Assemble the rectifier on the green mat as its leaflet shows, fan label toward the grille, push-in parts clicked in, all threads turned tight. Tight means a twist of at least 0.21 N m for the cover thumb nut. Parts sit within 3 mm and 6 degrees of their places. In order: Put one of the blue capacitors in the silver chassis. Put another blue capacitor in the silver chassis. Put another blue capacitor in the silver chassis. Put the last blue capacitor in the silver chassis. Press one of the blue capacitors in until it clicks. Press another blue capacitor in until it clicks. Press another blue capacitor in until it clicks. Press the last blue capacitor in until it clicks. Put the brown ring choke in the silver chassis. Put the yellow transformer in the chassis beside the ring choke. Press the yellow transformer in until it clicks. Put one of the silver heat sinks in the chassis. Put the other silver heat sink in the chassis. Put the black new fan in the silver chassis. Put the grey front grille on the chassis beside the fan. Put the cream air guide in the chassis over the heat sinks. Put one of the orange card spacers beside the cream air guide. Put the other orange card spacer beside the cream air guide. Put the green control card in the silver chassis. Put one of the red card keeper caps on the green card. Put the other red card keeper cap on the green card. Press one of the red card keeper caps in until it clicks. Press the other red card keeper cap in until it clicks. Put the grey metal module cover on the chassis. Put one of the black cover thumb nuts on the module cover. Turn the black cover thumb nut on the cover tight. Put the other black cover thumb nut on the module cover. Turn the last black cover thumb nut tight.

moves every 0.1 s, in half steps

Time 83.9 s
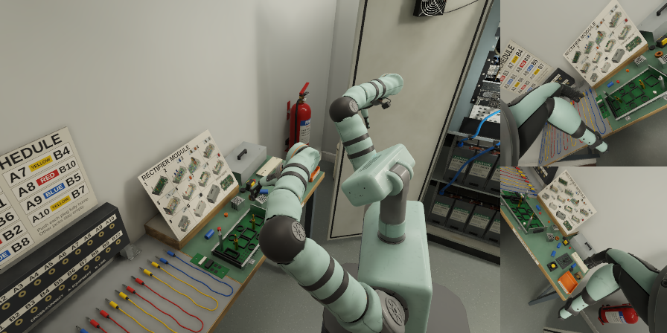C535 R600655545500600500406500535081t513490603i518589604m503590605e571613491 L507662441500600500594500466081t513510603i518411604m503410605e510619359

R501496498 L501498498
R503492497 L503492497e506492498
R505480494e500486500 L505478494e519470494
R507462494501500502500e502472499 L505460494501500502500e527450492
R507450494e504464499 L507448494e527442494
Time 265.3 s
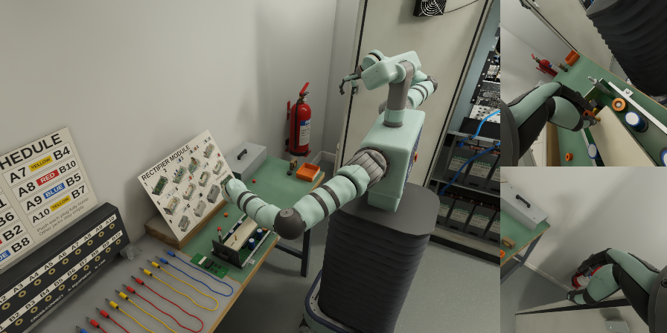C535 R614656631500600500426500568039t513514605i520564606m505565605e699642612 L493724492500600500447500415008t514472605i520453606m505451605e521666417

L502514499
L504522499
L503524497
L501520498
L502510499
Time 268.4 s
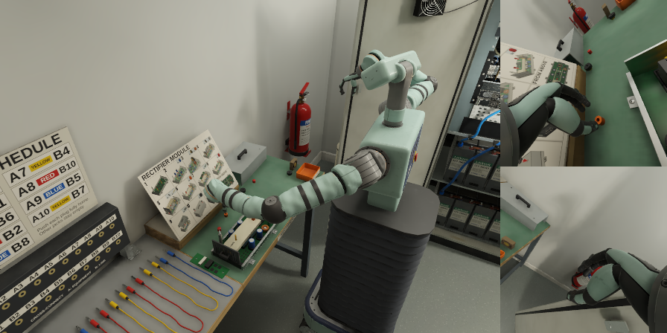C535 R614656631500600500426500568039t513514605i520564606m505565605e699642611 L462736514501600500496500400028t513481604i520440606m505440605e512677444

hold
hold
L499518498501500502500
L499540498
L500540500499500502500
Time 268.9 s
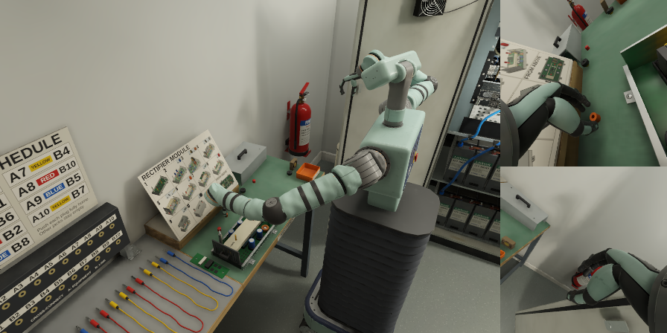C535 R614656631500600500426500568039t513514605i520564606m505565605e699642611 L462742514500600500496500400028t513481604i520440606m505440605e513679446

L499530498
L501516498
hold
hold
L501498498
Lt500497500i500504500m500503500
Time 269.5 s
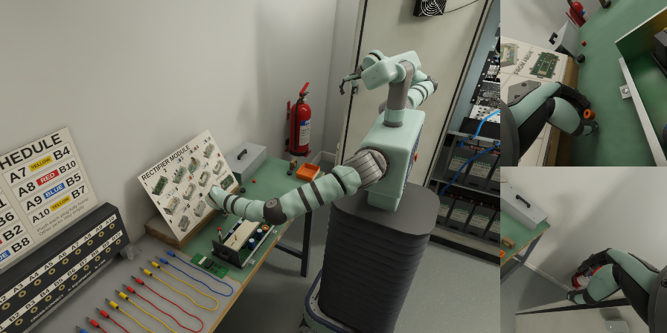C535 R614656631500600500426500568039t513514605i520564606m505565605e699642611 L462745514499600500496500400027t513480604i520440606m505440605e514682448

Lt500495500i500506500m500505500
Li500507500m500505500
Lt500496500i500507500m500505500
Lt500496500i500507500m500505500
Lt500496500i499507499m500505500
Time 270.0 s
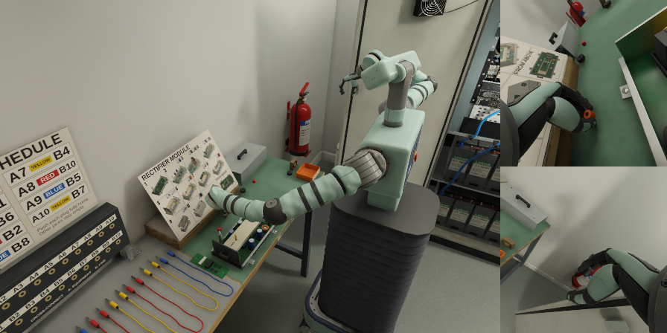C535 R614656631500600500426500568039t513514605i520564606m505565605e699642612 L462745514499600500496500400013t513474605i521450606m505448605e514682448

Lt500496500i499507499m500505500
Lt500501500i499501499m500505500
Lm500503500
Lt501493498i499504499m500501499
L503494497t501490498
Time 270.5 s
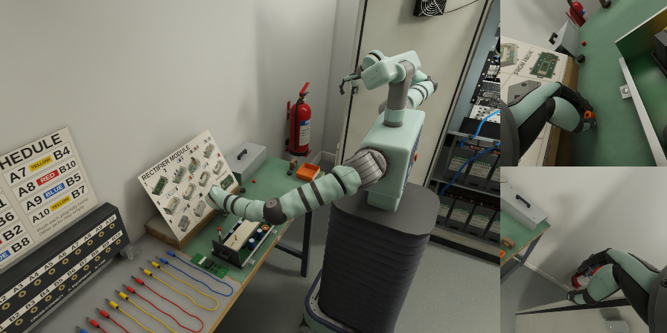C535 R614656631500600500426500568039t513514605i520564606m505565605e699642612 L462745514499600500496500400010t513475605i520452606m505452605e514682448

L506476486t501491498
L509458468500496500500t500493499
L516448439500492500500i499505498m500503499
L524446410502488499500i499506498e520452396
L530448395502482499500t501492498
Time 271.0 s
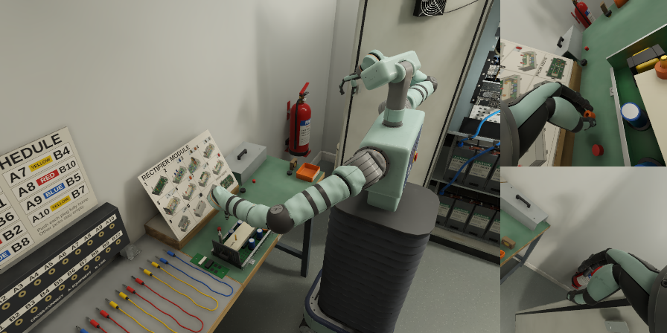C535 R614656631500600500426500568039t513514605i520564606m505565605e699642611 L466734499498600500504500400009t512474605i520452606m505451605e516674431

L531450391501480498500m500503498
L531450393501482498500
L530452395499482498500
L526458405499484498500
L523468420499490498500
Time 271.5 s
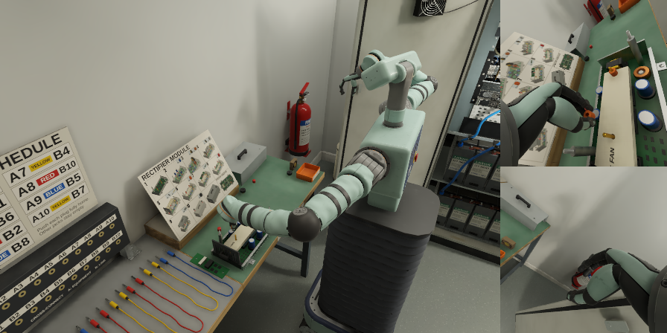C535 R614656631500600500426500568039t513514605i520564606m505565605e699642612 L474722471499600500520500402009t512474605i520452606m506451605e529656406

L517484443500494500500
L510500464
L505502482t502494498i499504499m500502500
L500500494499500498500
hold
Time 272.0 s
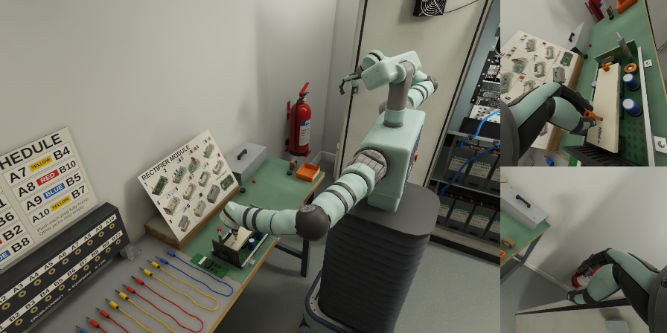C535 R614656631500600500426500568039t513514605i520564606m505565605e699642612 L476722465499600500522500403010t513474605i521452606m506451606e533650402

hold
L501498504
L501500504
L502502501
L502504499
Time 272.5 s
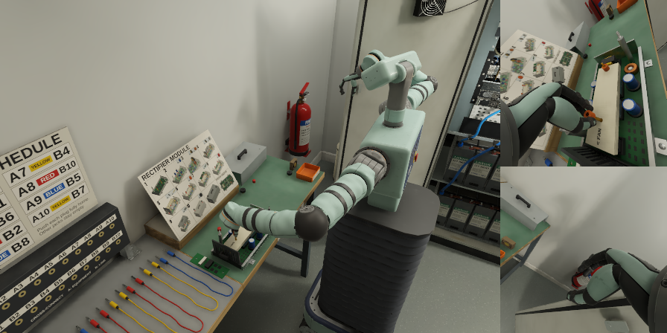C535 R614656631500600500426500568039t513514605i520564606m505565605e699642612 L476723465500600500522500403010t513474605i521452606m506451606e533651402

L500506500
L500506500
L502512499
L502522499
L502524499
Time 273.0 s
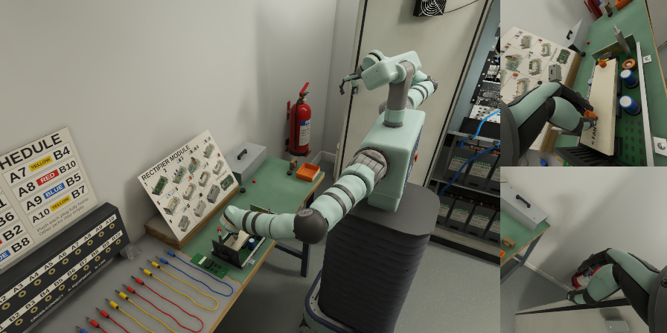C535 R614656631500600500426500568039t513514605i520564606m505565605e699642612 L476727465500600500522500402010t513474605i521452606m506451606e532654403

L502520499
L502512499
hold
hold
Lt500495499i499504499
Lt500498500i500501500m500501500
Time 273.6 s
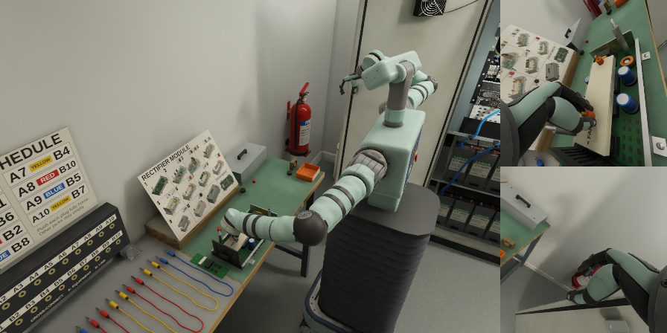C535 R614656631500600500426500568039t513514605i520564606m505565605e699642612 L476730465500600500522500403010t513474605i520452606m506451605e532656403

Lt500501500i500499500m500499500
Lt500501500i500498500m500498500
Lt500502500i500498500m500498500
Lt500502500i500497500m500497500
Lt500505500i500492500m500494500
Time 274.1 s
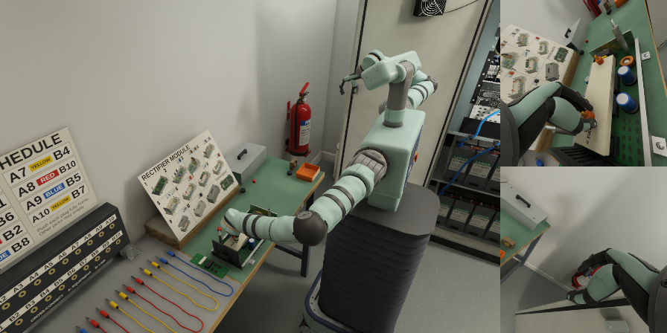C535 R614656631500600500426500568039t513514605i520564606m505565605e699642612 L476730465500600500522500402014t512476605i521450606m506449606e532656403

Lt500508500i500485499m500491500
Lt500505500i500486498
Lt500501500i499492499
Li499500500
Li500503501
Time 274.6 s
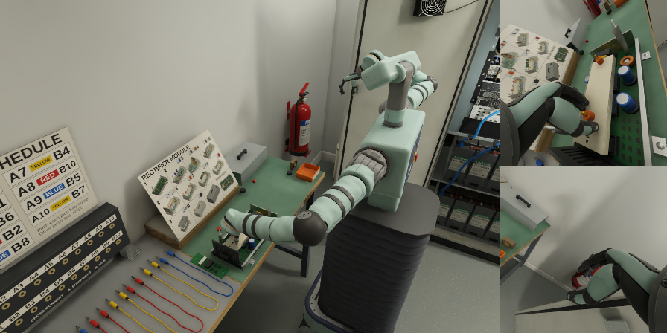C535 R614656631500600500426500568039t513514605i520564606m505565605e699642612 L476730465500600500522500403031t512482605i520436605m506440606e532657403

L502492499
L499468498500498500500i500502500
L494442495500492500500
L481420485500478500500
L461412472500462500500
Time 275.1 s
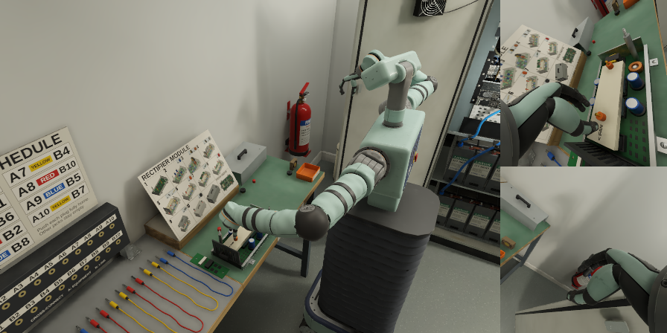C535 R614656631500600500426500568039t513514605i520564606m505565605e699642612 L473719463500600500530500405029t512481605i520440605m506440606e534648402

L434440453502452499500
L414482440502444499500
L416530441500442500500e479524514
L430566452500444500500
L456582469499452502500
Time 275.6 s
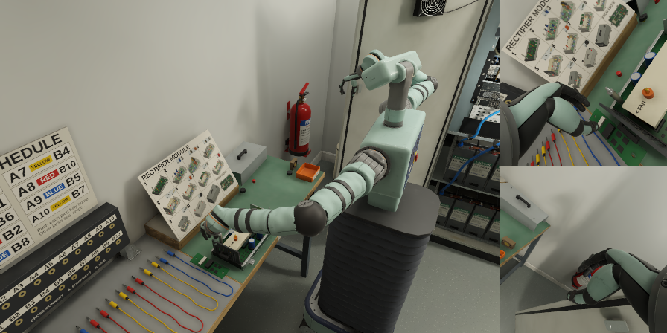C535 R614656631500600500426500568039t513514605i520564606m505565605e699642612 L455716451501600501569500428029t512481605i520440605m506440606e531649404

L482586487499464502500
L496570495499478502500
L499548498499488502500
L502526499
hold
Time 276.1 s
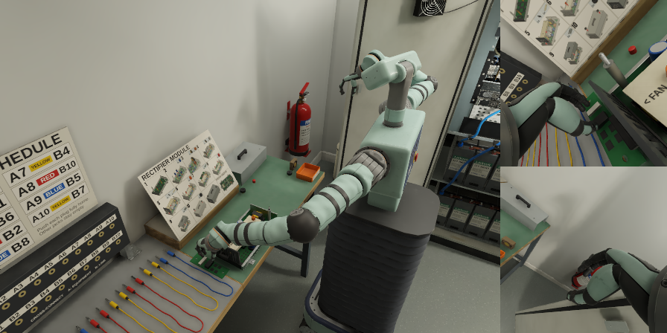C535 R614656631500600500426500568039t513514605i520564606m505565605e699642612 L451735448500600500585500447029t512481605i520440605m506440606e528658407

L502498499500500500500
hold
hold
L502518499
L502538499
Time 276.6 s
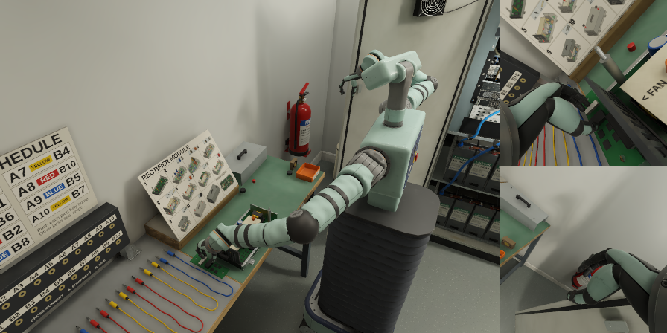C535 R614656631500600500426500568039t513514605i520564606m505565605e699642612 L451739448500600500585500447029t512481605i520440605m506440606e528659407

L500540500
L500530500
L502516499
hold
hold
hold
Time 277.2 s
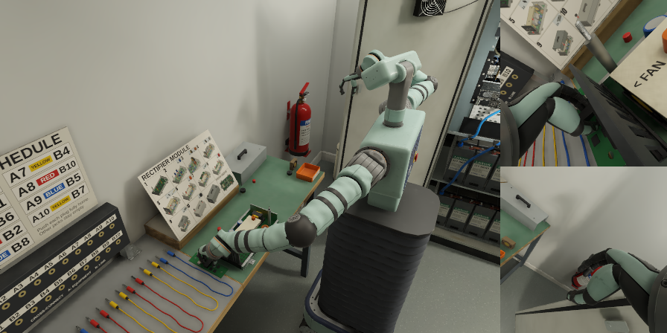C535 R614656631500600500426500568039t513514605i520564606m505565605e699642612 L451745448500600500585500447029t512481605i520440605m506440605e527665409

Lt500496500i500503500m500503500
Lt500493500i500505500m500505500
Li500505500m500506500
Lt500494500i500505500m499500500
Lt500494500i500505500
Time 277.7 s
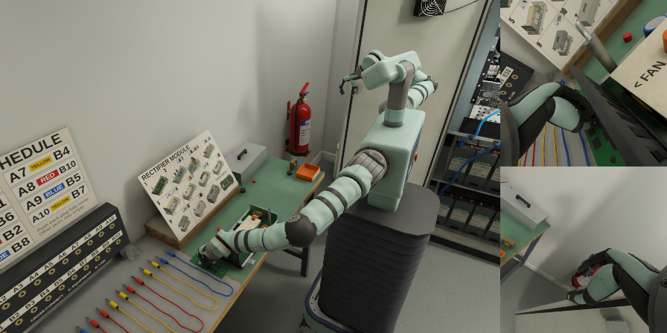C535 R614656631500600500426500568039t513514605i520564606m505565605e699642612 L450745448500600500585500447017t512474605i520445606m505444605e527665409

Lt500494500i500503500m500498500
Lt501497498i500502499m500503499
Lt501493497i499504498m500506498
Lt501488496i499507498m500507498
Lt501487496
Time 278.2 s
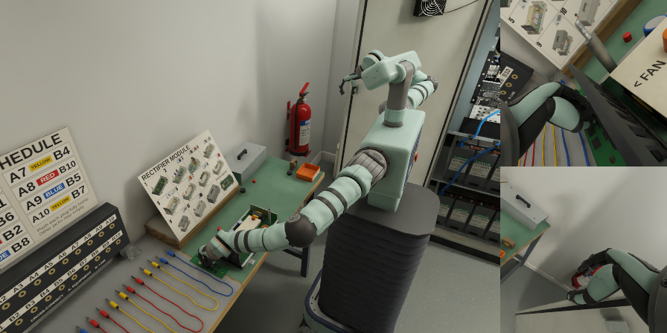C535 R614656631500600500426500568039t513514605i520564606m505565605e699642612 L450745448500600500585500447014t513472605i520446605m505446605e527665409

hold
hold
Lt502488496
hold
hold
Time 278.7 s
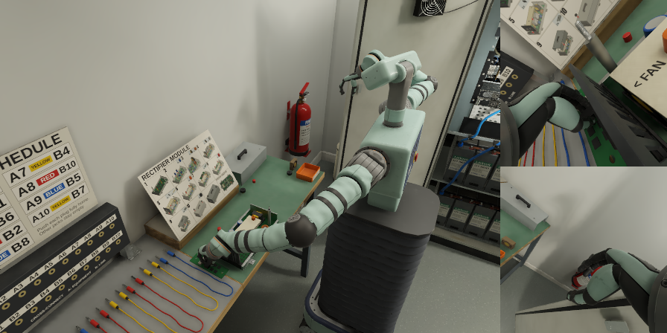C535 R614656631500600500426500568039t513514605i520564606m505565605e699642612 L450745448500600500585500447014t513472604i520446605m506446605e527665409

Lt502488496
hold
hold
hold
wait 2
L502466499
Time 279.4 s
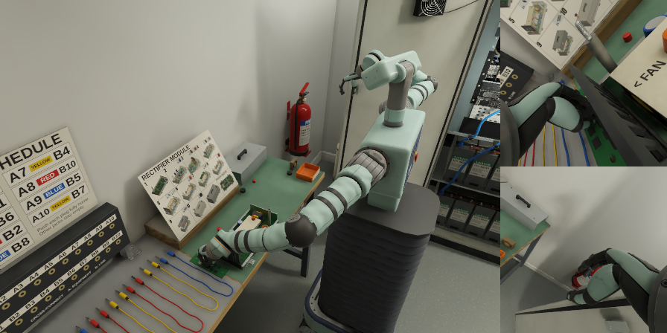C535 R614656631500600500426500568039t513514605i520564606m505565605e699642612 L450745448500600500585500447014t513472604i520446605m506446605e527665409

L502434499500504500500
L507404504500522500500
L515386510500544500500
L525390520500562500500
L534408530502570499500
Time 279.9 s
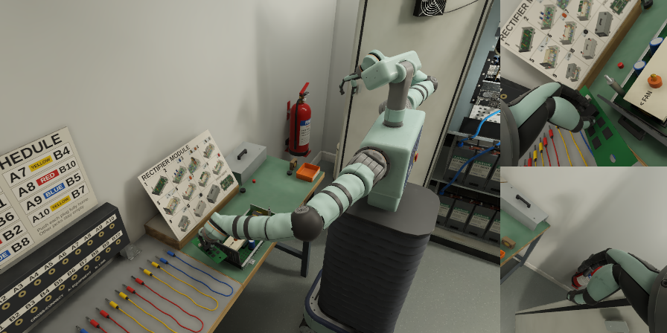C535 R614656631500600500426500568039t513514605i520564606m505565605e699642612 L453721450500600499566500425013t513472604i520446606m506446605e530653405

L548434542502574499500
L559458552502574499500
L564478556502574499500e487504512
L567490558501574498500e482514518
L570496561499574498500
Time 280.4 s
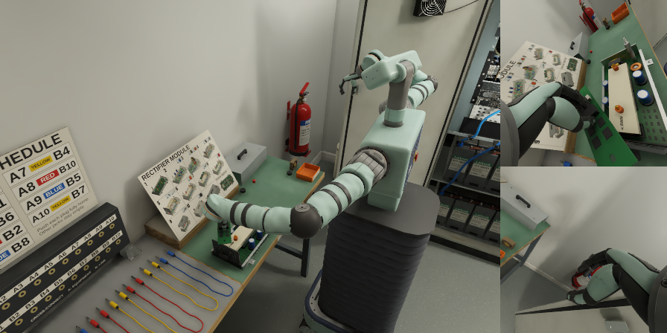C535 R614656631500600500426500568039t513514605i520564606m505565605e699642612 L466711462500600500510500400013t513472604i520446606m506446605e529653407

L573504564500572500500
L567518560502566499500
L559534552501556498500
L539540534501536498500
L519538515500518500500
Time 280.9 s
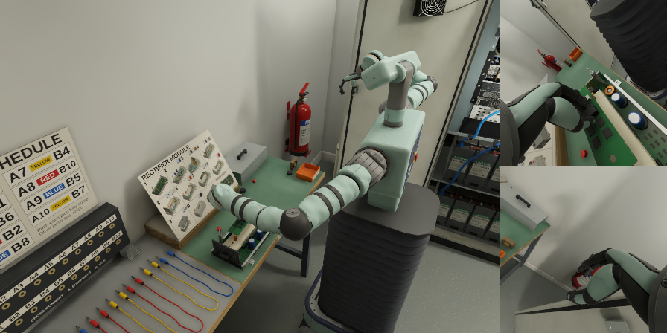C535 R614656631500600500426500568039t513514605i520564606m505565605e699642612 L484718478500600500451500413013t513472604i520446606m506446605e524662413

L509524504
hold
hold
hold
L499498498503504497500
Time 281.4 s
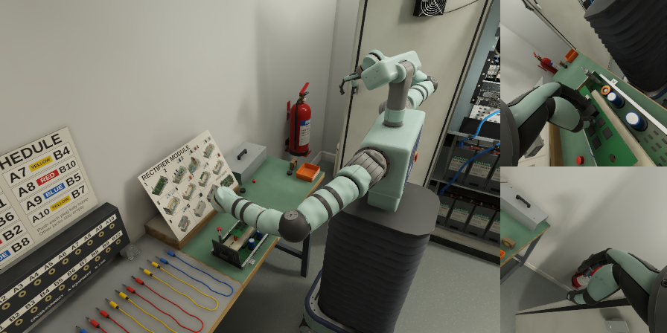C535 R614656631500600500426500568039t513514605i520564606m505565605e699642612 L485721478500600500448500414013t513472604i520446606m506446605e524665414

L499500496505506494500
L499502496
L501504498
L504506499
L504506499
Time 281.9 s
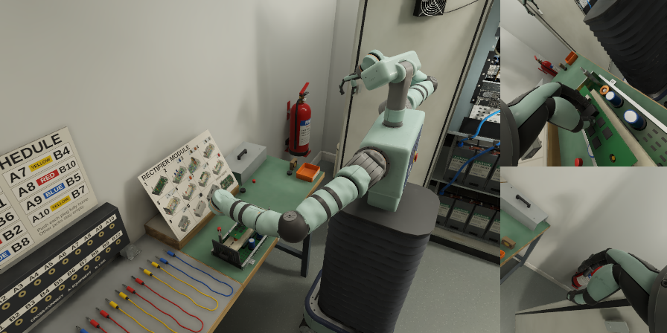C535 R614656631500600500426500568039t513514605i520564606m505565605e699642612 L484723478503600502446503416013t513472604i520446606m506446605e523666415

L502510499
L500514500
L500508500
L502500499
hold
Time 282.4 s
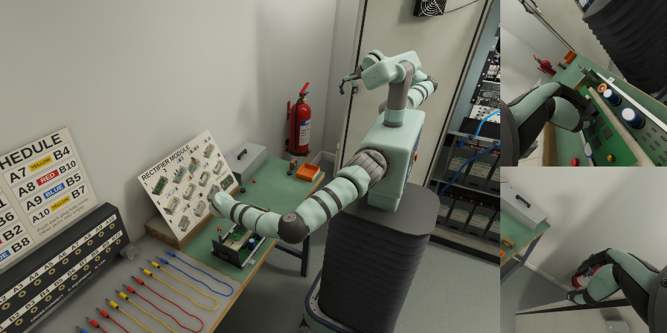C535 R614656631500600500426500568039t513514605i520564606m505565605e699642612 L484726478503600502446503416013t513472604i520446606m506446605e523668415

hold
hold
hold
hold
hold
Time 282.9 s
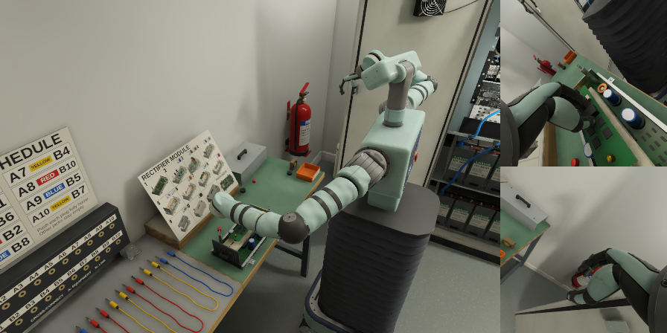C535 R614656631500600500426500568039t513514605i520564606m505565605e699642612 L484726478503600502446503416013t513472604i520446606m506446605e523668415

hold
hold
hold
hold
hold
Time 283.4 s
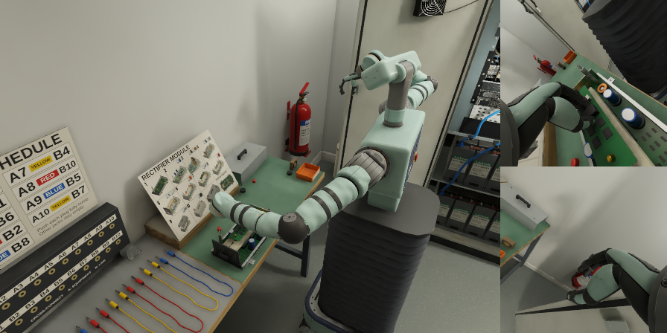C535 R614656631500600500426500568039t513514605i520564606m505565605e699642612 L484726478503600502446503416013t513472604i520446606m506446605e523668415

hold
hold
hold
hold
hold
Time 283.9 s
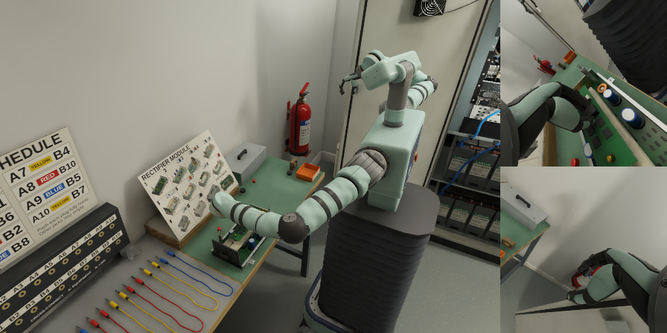C535 R614656631500600500426500568039t513514605i520564606m505565605e699642612 L484726478503600502446503416013t513472604i520446606m506446605e523668415

hold
hold
hold
hold
hold
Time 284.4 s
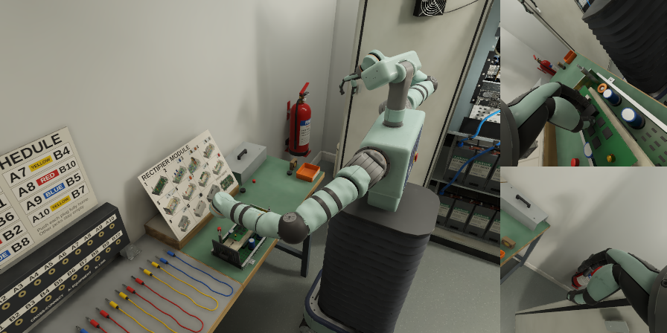C535 R614656631500600500426500568039t513514605i520564606m505565605e699642612 L484726478503600502446503416013t513472604i520446606m506446605e523668415

hold
hold
hold
hold
hold
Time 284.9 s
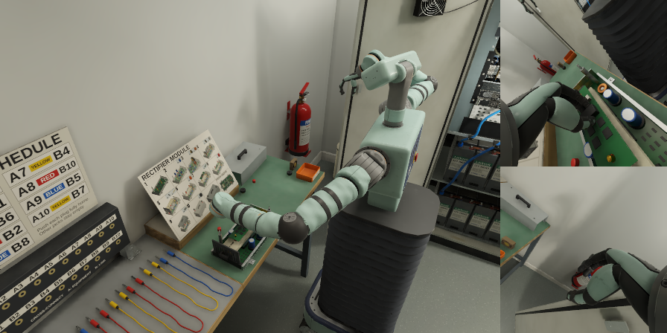C535 R614656631500600500426500568039t513514605i520564606m505565605e699642612 L484726478503600502446503416013t513472604i520446606m506446605e523668415

hold
hold
hold
hold
hold
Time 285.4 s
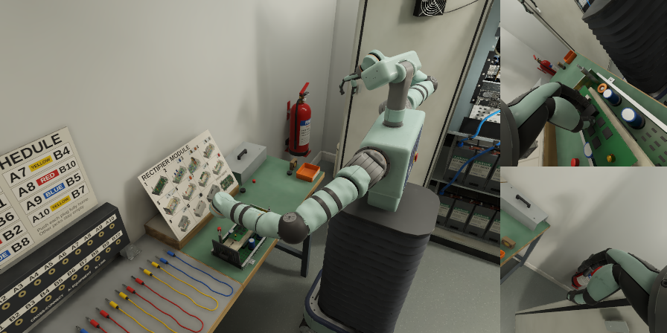C535 R614656631500600500426500568039t513514605i520564606m505565605e699642612 L484726478503600502446503416013t513472604i520446606m506446605e523668415

hold
hold
hold
hold
hold
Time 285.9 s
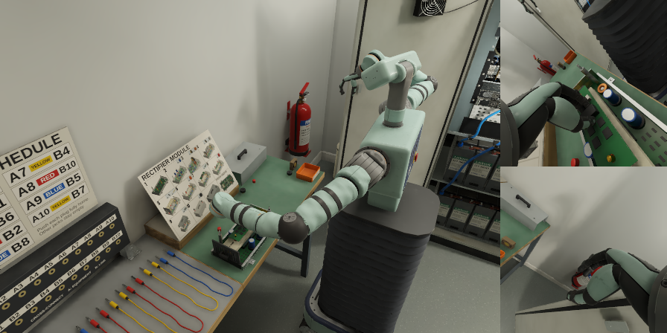C535 R614656631500600500426500568039t513514605i520564606m505565605e699642612 L484726478503600502446503416013t513472604i520446606m506446605e523668415

hold
hold
hold
hold
hold
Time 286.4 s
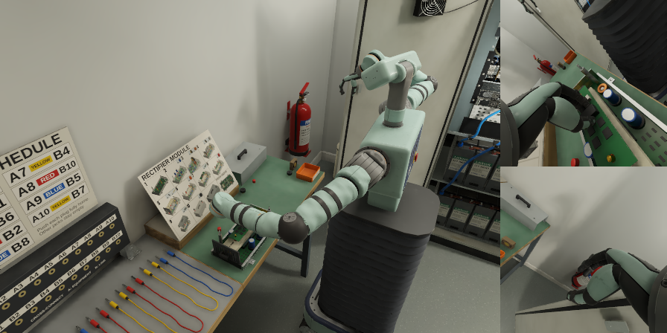C535 R614656631500600500426500568039t513514605i520564606m505565605e699642612 L484726478503600502446503416013t513472604i520446606m506446605e523668415

hold
hold
hold
hold
hold
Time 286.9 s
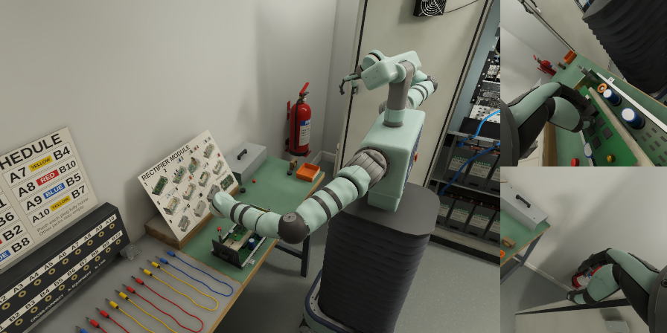C535 R614656631500600500426500568039t513514605i520564606m505565605e699642612 L484726478503600502446503416013t513472604i520446606m506446605e523668415

hold
hold
hold
hold
hold
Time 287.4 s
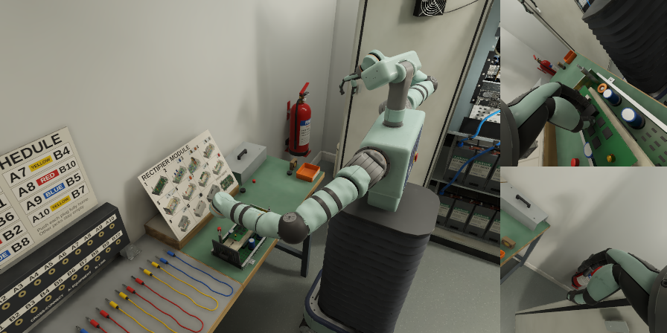C535 R614656631500600500426500568039t513514605i520564606m505565605e699642612 L484726478503600502446503416013t513472604i520446606m506446605e523668415

hold
hold
hold
hold
hold
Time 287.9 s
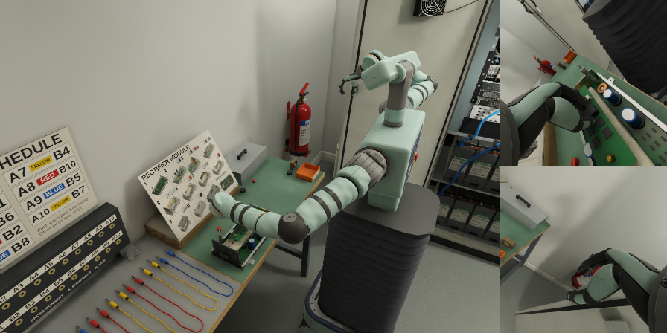C535 R614656631500600500426500568039t513514605i520564606m505565605e699642612 L484726478503600502446503416013t513472604i520446606m506446605e523668415

hold
hold
hold
hold
hold
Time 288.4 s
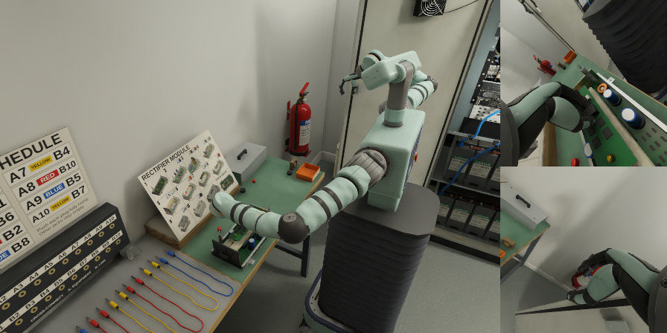C535 R614656631500600500426500568039t513514605i520564606m505565605e699642612 L484726478503600502446503416013t513472604i520446606m506446605e523668415

hold
hold
hold
hold
hold
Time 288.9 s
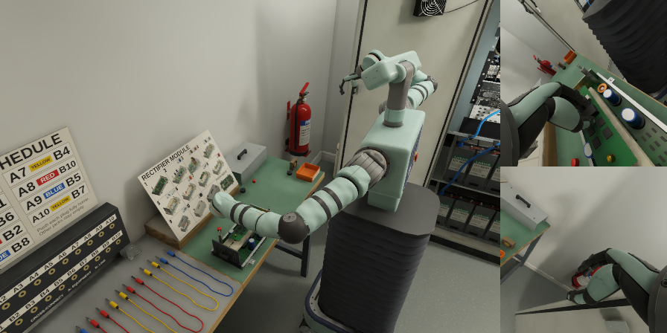C535 R614656631500600500426500568039t513514605i520564606m505565605e699642612 L484726478503600502446503416013t513472604i520446606m506446605e523668415

hold
hold
hold
hold
hold
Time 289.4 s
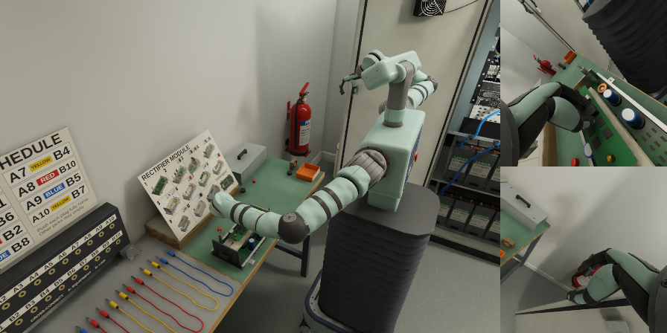C535 R614656631500600500426500568039t513514605i520564606m505565605e699642612 L484726478503600502446503416013t513472604i520446606m506446605e523668415

Lt501489496i499506498
Lt501495498i500503499m500502499
Lt500501500i500499500m500499500
hold
Lt500501500i500498500m500498500
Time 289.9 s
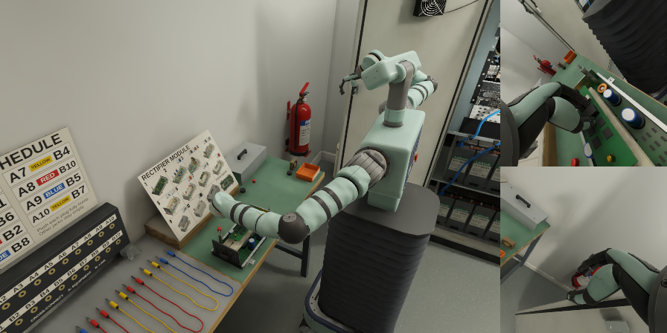C535 R614656631500600500426500568039t513514605i520564606m505565605e699642612 L484726478503600502446503416016t513473604i520445606m506445605e523668415

Lt500502500i500498500m500498500
Lt500504500i500496500m500496500
Lt500510500i500495500m500494500
Lt500510500i500497500m500493500
Lt499509500m500493501
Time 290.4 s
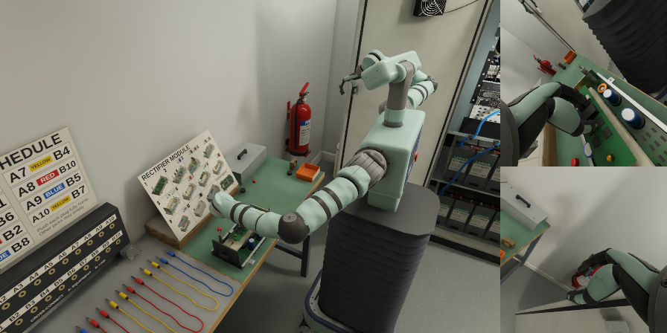C535 R614656631500600500426500568039t513514605i520564606m505565605e699642612 L484726478503600502446503416028t513481604i520440606m506441604e523668415

Lt499504500
L503484510t500499500m500494501
L505466524m500493501
L508470556500496500500
L513490594500494500500m500503500
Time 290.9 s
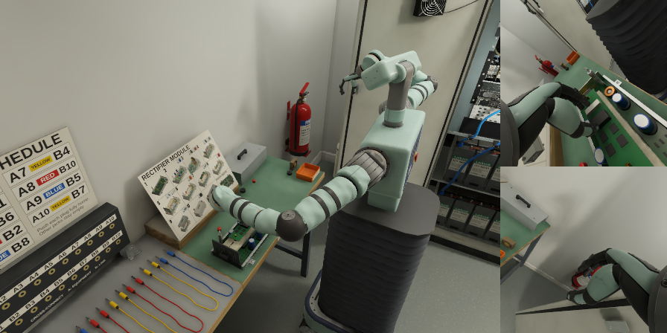C535 R614656631500600500426500568039t513514605i520564606m505565605e699642612 L485721484503600502447503415034t513483604i520439606m506434605e521667417

L515506614499492502500m500505500
L514512621501490502500
L514512621501490502500e473522572
L516514618501488502500m500501500e475522580
L516514618501488502500
